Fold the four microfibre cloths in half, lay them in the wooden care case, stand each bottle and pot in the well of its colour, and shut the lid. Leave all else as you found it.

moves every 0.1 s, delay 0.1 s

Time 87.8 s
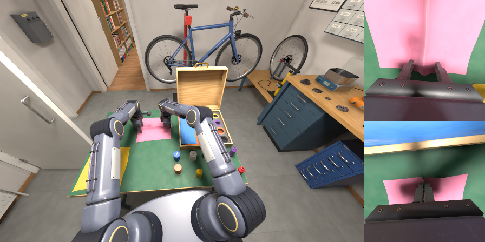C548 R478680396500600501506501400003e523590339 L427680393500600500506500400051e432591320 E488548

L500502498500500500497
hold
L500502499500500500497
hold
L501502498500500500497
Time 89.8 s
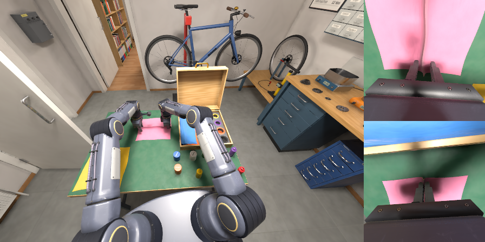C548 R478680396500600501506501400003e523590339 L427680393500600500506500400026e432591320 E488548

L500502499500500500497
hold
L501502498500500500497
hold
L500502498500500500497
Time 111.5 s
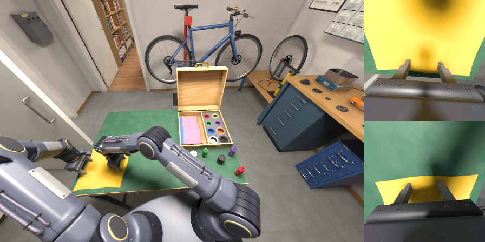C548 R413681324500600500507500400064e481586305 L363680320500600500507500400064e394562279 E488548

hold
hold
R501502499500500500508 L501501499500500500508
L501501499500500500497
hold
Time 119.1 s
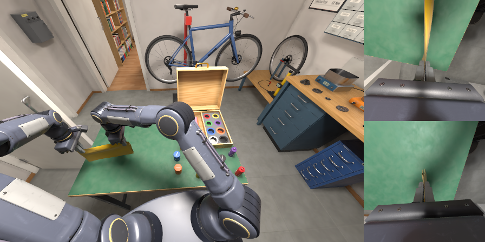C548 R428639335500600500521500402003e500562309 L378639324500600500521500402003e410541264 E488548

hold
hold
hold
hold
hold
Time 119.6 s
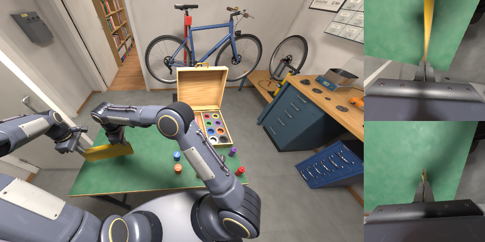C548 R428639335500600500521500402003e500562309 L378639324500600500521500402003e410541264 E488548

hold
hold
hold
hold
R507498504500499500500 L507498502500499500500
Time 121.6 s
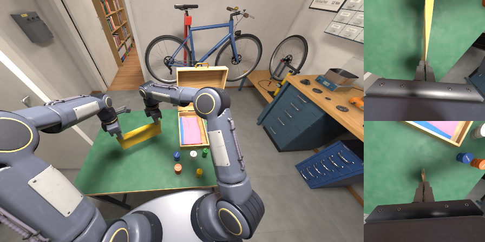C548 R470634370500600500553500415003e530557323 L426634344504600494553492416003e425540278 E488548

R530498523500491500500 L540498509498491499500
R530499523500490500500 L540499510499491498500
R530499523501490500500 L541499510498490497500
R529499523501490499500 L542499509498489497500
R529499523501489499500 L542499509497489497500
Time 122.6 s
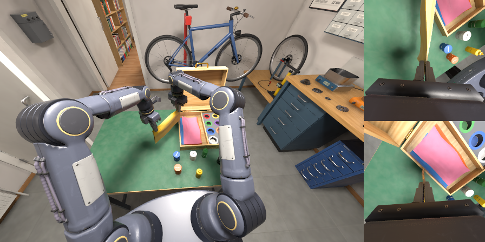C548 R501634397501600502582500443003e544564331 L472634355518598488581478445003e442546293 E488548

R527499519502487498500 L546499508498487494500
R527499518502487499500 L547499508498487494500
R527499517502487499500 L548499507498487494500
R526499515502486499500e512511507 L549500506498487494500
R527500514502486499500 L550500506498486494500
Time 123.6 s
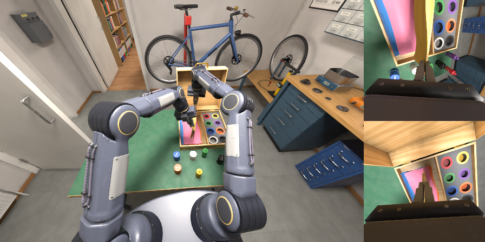C548 R530635414501600510600500491003e557571334 L525635364543590496590456492003e465555301 E488548

R517511502501490500500 L534511502500491494500
R513517501501492500500 L526516500501493495500
R509517500501495500500 L517517500501495497500
R506514499501497500500 L512515499500496498500
R503507499 L506508499
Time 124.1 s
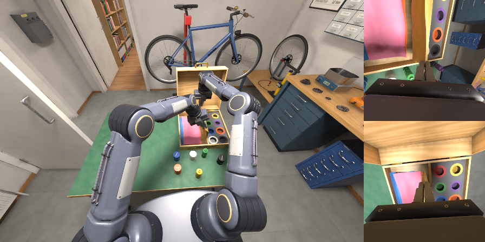C548 R538643416499599511600500506003e562573335 L541643365551586503586449505003e471560304 E488548

R500502498
hold
hold
hold
hold
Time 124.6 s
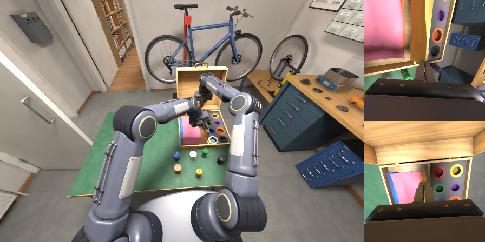C548 R538644416499599512600500506003e563573335 L542644365551586503586449506003e472561304 E488548

R498499498 L498499498
R497499498 L497499498
hold
hold
hold
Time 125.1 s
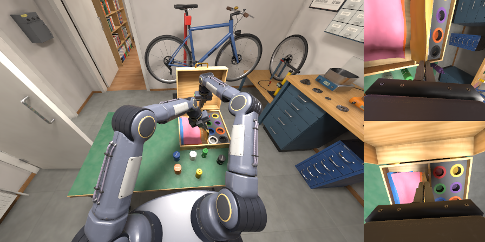C548 R538644416499599512600500506003e563573335 L541644365551586503586449506003e471560304 E488548

hold
hold
hold
hold
hold
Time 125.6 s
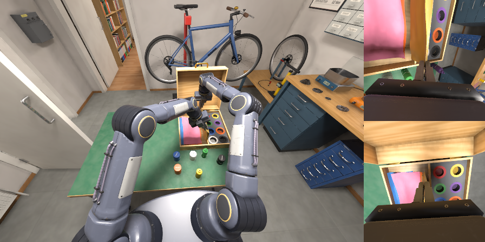C548 R538644415499599512600500506003e563573335 L541644365551586503586449506003e471560304 E488548

hold
hold
hold
hold
hold
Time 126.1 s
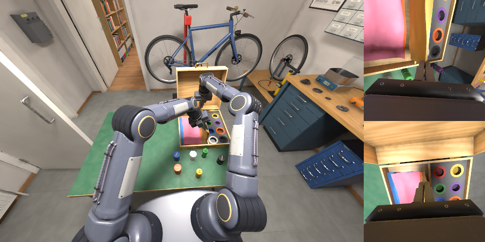C548 R538644415499599512600500506003e563573335 L541644365551586503586449506003e471560304 E488548

hold
hold
hold
hold
hold
R499503498501499500500 L499504498
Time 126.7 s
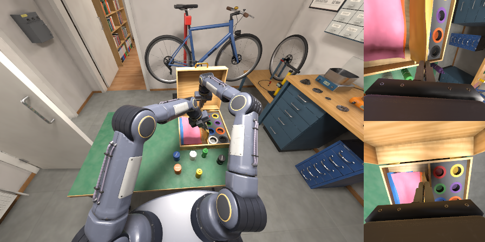C548 R538644415499599512600500506003e563573335 L541644365551586503586449506003e471560304 E488548

R497508497 L497509497501500499500
R493510497500500499500 L493511497
R488509498500500498500 L488509497500500500500
R484507498501500497500 L484507498500500501500
R481506497501500496500 L481507497500500502500
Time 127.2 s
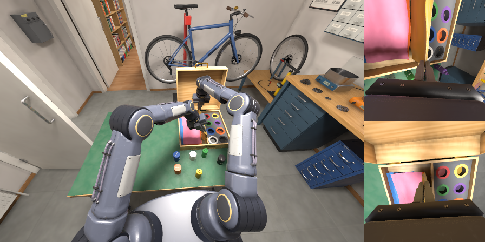C548 R533649415501599512600498507003e560574335 L537649364551586504586449505003e468560305 E488548

R481506497501500496500 L481507497
R481508497500500495500 L482508498
R483509498500500495500 L484509498
R484510498501500496500 L484510498
R485510498501500496500 L484510497
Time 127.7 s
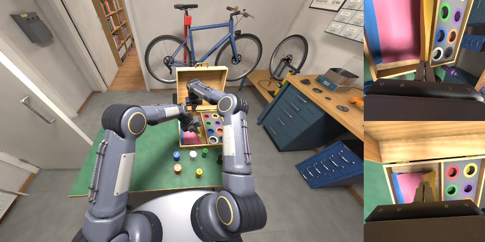C548 R524654414510599513599489506003e551576337 L528654364550587504586450506003e463560306 E488548

R484510497500499496500 L484510497
R484511497500500496500 L484512498
R486512498501500495500 L486512498
R487513498501500495500 L486513498
R486512498501500496500 L487513498
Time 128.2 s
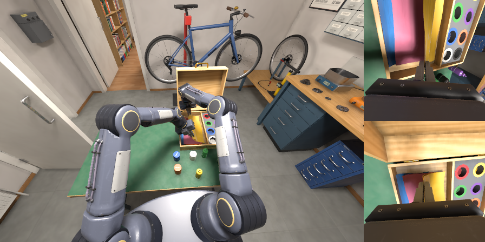C548 R516661414518597514598481507003e542580339 L520661363550587504586450505003e458562308 E488548

R487513498500500496500 L487514498
R487513498500500496500 L488513498
R490511498501500496500 L489510498
R492508498501500497500 L492508498
hold
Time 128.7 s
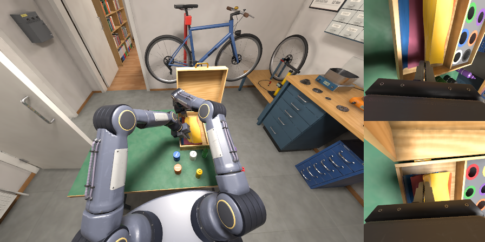C548 R511668413524596514596474506003e534586340 L514668363550587504586450506003e454564310 E488548

L499501499
hold
hold
R500499499500500500517 L500499499500500500517
hold
hold
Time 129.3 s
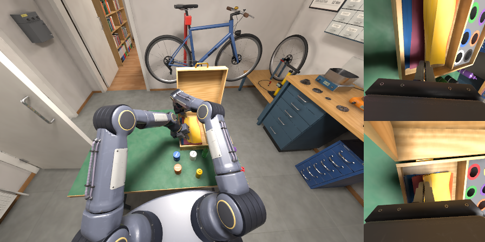C548 R510668413525596514596474506007e534586340 L514668363550587504586450506005e454565310 E488548

hold
hold
hold
hold
R499499498
hold
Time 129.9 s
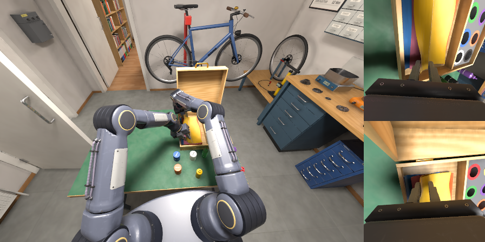C548 R510668413525596514596474506020e534586340 L514668363550587504586450506020e454565310 E488548

hold
hold
hold
R500498499 L499497499
R496489499 L495488499
R492478498e496499500 L490478499
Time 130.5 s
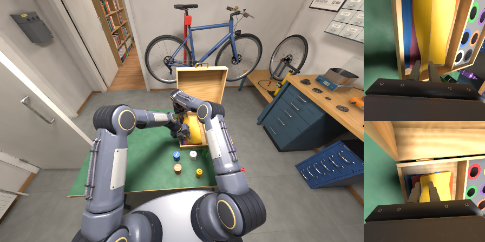C548 R510667413525596514596474506020e533586340 L514667363550587504586450506020e453563310 E488548

R491472498499500500500 L488472498
R492472497499501501500 L489472497499501501500
R493472497499502503500 L490473496499503502500
R495472496499503505500 L490472496500503504500
R496472495499504507500 L489472496500504505500
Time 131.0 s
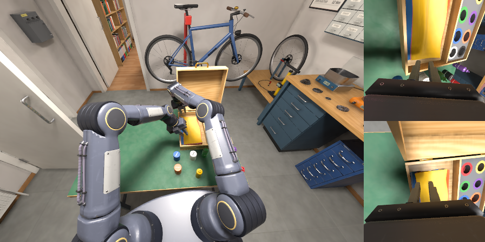C548 R506653413522597512597477505020e533581338 L508653362548588502587452504020e451555303 E488548

R497474495499505508500 L490474496500504506500
R499483496 L493483497500503504500
hold
hold
hold
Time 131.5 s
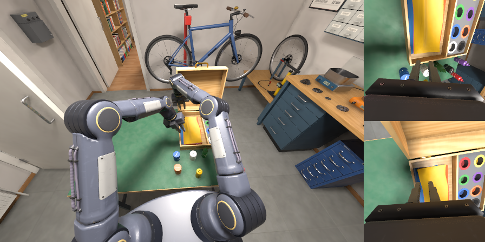C548 R505644411515598510599485500020e535578337 L504644361543591500591457500020e451551299 E488548

R500499499
hold
L501500498
hold
hold
hold
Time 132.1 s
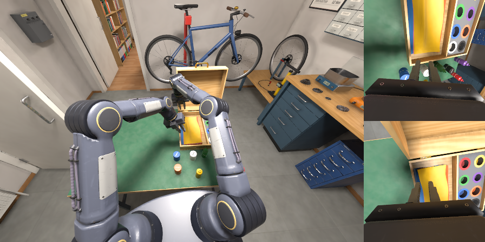C548 R505644412515598510599485500020e535578337 L505644361543590500590457500020e451551299 E488548

R499499492500502501538 L492497498500500501538
R499499485500504502500 L482495497500499503500
R499498478500506502500 L471493495500499505500
R499499473499507502500 L464491494500499506500
R498499468499508502500 L459490493500499506500
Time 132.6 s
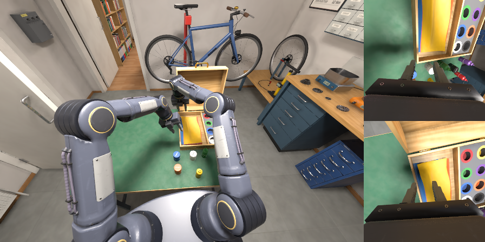C548 R504644403513599509599488492052e540570334 L493642359537593500593463501058e448548295 E488548

R498499466499508503500 L456490492500499507500
R497499464499509503500 L454490492500499508500
R498499464499509503500e513483489 L457491491500499508500e493490487
R497499464499509503500e513484489 L458492491500499508500e494491488
R497499465499509503500 L459492490500499507500e493492488
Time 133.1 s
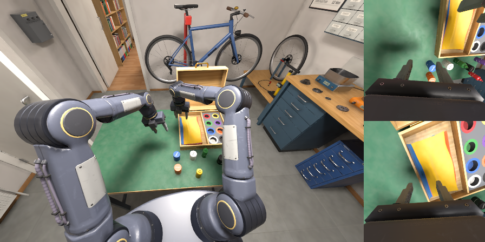C548 R503645385509599506597493476058e548559327 L470637355524597501597476502058e442542287 E488548

R496500465498509503500 L461493490500499507500e492494489
R496501465498509503500 L462494490499499506500
R496502464499509502500 L463494490499500505500
R496504465500509502500 L464494489500500505500
R495507465499510502500 L465494488500499505500
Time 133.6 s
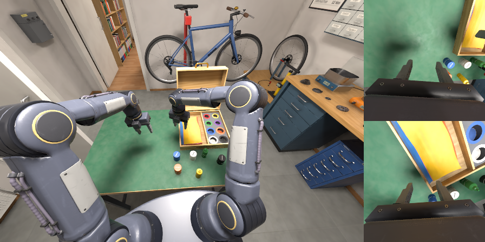C548 R501646366505600503592497460058e551550319 L449634350514599500599486504058e437539281 E488548

R495510465499510502500 L466494488500499504500
R495512466499509501500 L467495487500499504500
R495514465499509501500 L468495487500499504500
R495515465500509502500 L469496487500499504500
R495516466500509502500 L470496486500499504500
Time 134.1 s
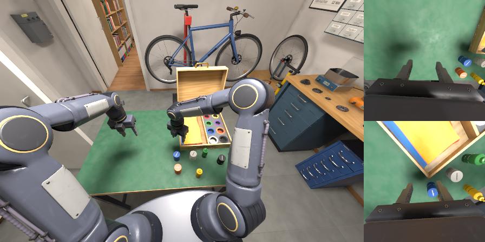C548 R498653348502600501583499444058e550546314 L431632344506600501600494506058e432536274 E488548

R495516468499508502500 L473497486499499504500
R495515472499507502500 L478498488499499504500
R496512478499506501500e494501501 L483498491500500503500
R498509483500504501500 L488498493500500502500
R499504490500502500500 L494499495
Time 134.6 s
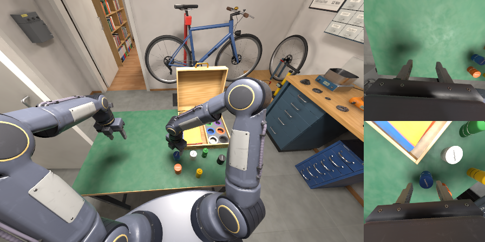C548 R496661334500600500575500434058e546545313 L420631339501600500600499507058e429535270 E488548

L499499497500500501500
hold
hold
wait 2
R501500500 L501500500
hold
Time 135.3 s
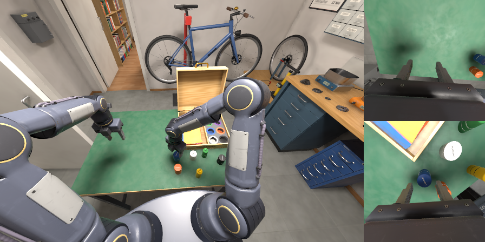C548 R496661334500600500575500434058e546545313 L419631338500600500600500507058e429535269 E488548

L501499500
hold
hold
hold
R501506499
R501512499
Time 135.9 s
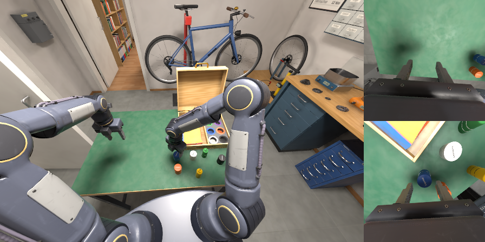C548 R496661334500600500575500434058e545545314 L420631338500600500600500507058e429535269 E488548

R501515499500500501500
R501515499
R501515499
R501512499
R501508499
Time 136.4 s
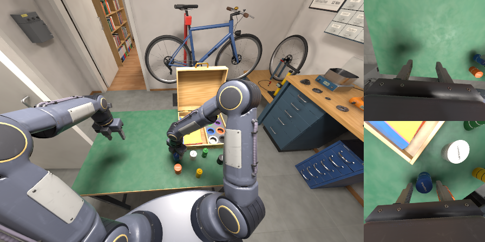C548 R496669334499600500575501434058e541549317 L420631338500600500600500507058e429535269 E488548

R500505499
R500502499
hold
hold
R501499499500500500497
hold
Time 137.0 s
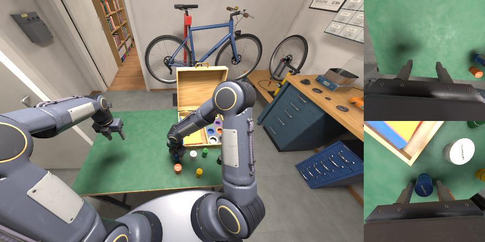C548 R496671334499600500575501434058e540549318 L420631338500600500600500507058e429535269 E488548

hold
R500500499500500500497
hold
R500499499500500500497
hold
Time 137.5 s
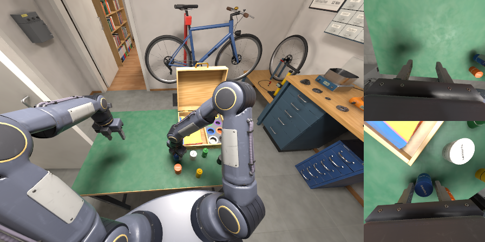C548 R496671334500600500575500434049e540550318 L420631338500600500600500507058e429535269 E488548

R501499500500500500497
hold
R500500499500500500497
hold
R501500499500500500497
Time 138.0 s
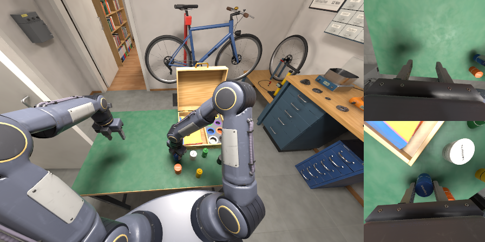C548 R496671334500600500575500434043e540550318 L420631338500600500600500507058e429535269 E488548

hold
hold
R501499499500500500497
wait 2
R500491499
R500481499501499500500
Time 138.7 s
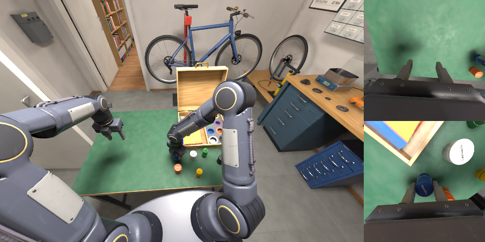C548 R496670334500600500575500434041e541549317 L420631338500600500600500507058e429535269 E488548

R501474500
R503470501
R508470507
R514472513
R522477521e525496494
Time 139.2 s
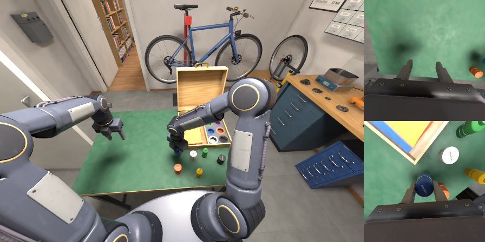C548 R500655337500600500575501434041e550543310 L420631338500600500600500507058e429535270 E488548

R528483526e524500498
R532491527e520502500
R532497525e517503501
R533499524e515504502
R534500525e515505503
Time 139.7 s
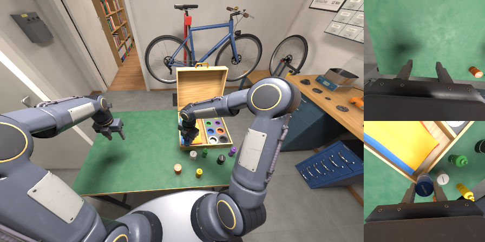C548 R516651351499600500575500434041e562544309 L420631338500600500600500507058e429535270 E488548

R534500525e514506504
R535500525e513506504
R535500524e512507504
R534500523e512508505
R534500524501500499500e512508506
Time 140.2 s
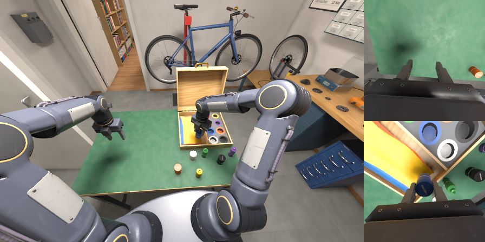C548 R534651365499600500575501434041e569547311 L420631338500600500600500507058e429535269 E488548

R533500523
R532501523
R530503522
R525509519
R520514516
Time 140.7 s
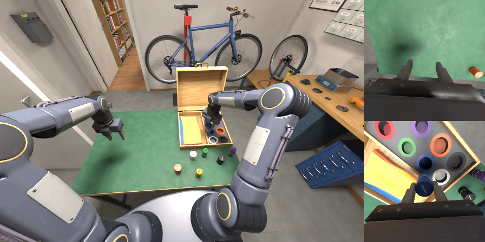C548 R551654377500600500576500434041e574552315 L420631338500600500600500507058e429535269 E488548

R515516512
R511513509
R506507504
hold
hold
